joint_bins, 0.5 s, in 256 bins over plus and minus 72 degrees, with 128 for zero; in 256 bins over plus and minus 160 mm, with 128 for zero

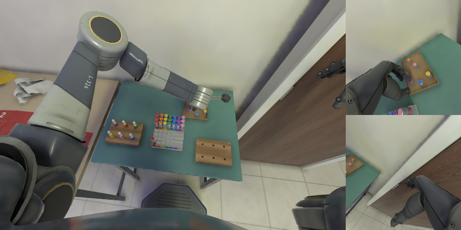R joints 82 74 -55 101 72 -90 8, 451 -421 1211, 0 0 -100, 100 0 0, 96, tips 15 -12 123, 21 106 124, 4 106 125, -13 107 122, -28 104 102. L joints -5 93 -128 80 -122 61 -69, 516 -43 967, 0 1 -100, -99 -12 0, 25, tips 15 -27 125, 24 -66 125, 6 -67 125, -10 -40 66, -21 -39 59. Torso joints 709. Base. Head 7 59. Camera 101 5 1555, 51 6 -86, 12 -99 0

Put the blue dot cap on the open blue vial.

128 130 130 127 130 127 128 255 128 128 128 128 128 128 128 128 128 128 128 128 128 128 128 132 120 128 121 116 102 100 66 128 128 128 128 128 128 128 128 128 128 128 128 128 128 128 122 128 128 128 128 128
